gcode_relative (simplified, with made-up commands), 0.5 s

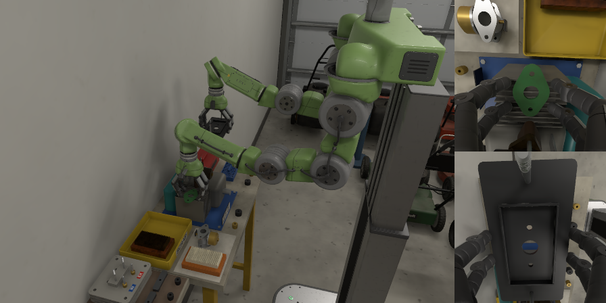R 553 -230 1096, 0 0 -100, -100 -1 0, 96, tips 18 -56 147, 18 56 147, -18 56 147, -18 -56 147. L 551 95 987, 0 1 -100, 100 1 0, 50, tips 18 34 146, 18 -33 146, -18 -33 146, -18 32 146. Base. Camera 156 1040 1771, 23 -83 -51, -96 -27 0

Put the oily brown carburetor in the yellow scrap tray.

T1 G91 G1 X0.0 Y0.0 Z0.0 A0.0 B0.0 C0.0 S81.3
T2 G91 G1 X0.4 Y-3.6 Z44.1 A0.0 B0.1 C3.8 S62.1
T2 M100 (thumb) -0.3 4.8 0.1
T2 M100 (index) 0.0 -4.3 0.1
T2 M100 (middle) 0.0 -4.3 0.1
T2 M100 (ring) 0.0 5.2 0.0
